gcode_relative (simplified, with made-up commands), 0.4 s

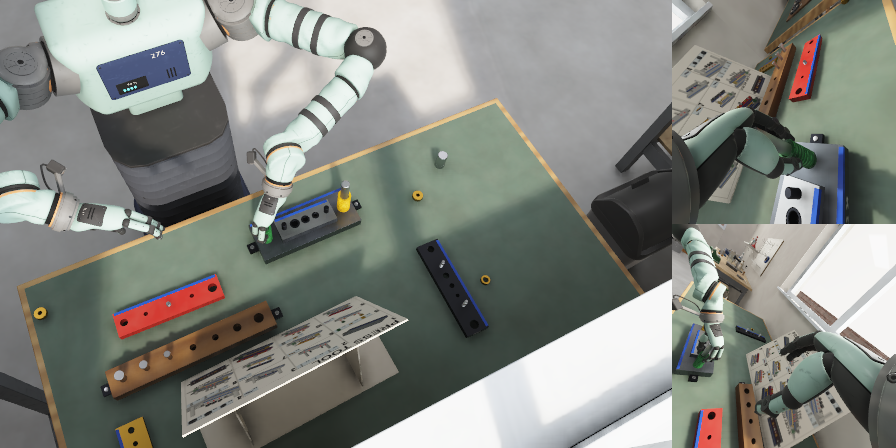R 514 -126 315, 10 36 -93, 57 74 35, 69, tips 12 -2 104, 20 80 106, 6 81 105. L 489 107 75, -1 -1 -100, -71 70 0, 20, tips 12 -21 105, 20 -54 105, 5 -54 105. Base. Camera 1042 -39 1229, -38 23 -89, 44 90 4

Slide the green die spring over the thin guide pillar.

T1 G91 G1 X0.0 Y0.0 Z0.0 A0.0 B0.0 C0.0 S69.5
T2 G91 G1 X0.0 Y0.0 Z0.0 A0.0 B0.0 C0.0 S28.1
T2 M100 (thumb) -2.1 18.5 4.2
T2 M100 (index) 1.8 -13.2 3.0
T2 M100 (middle) 0.1 -8.5 1.9
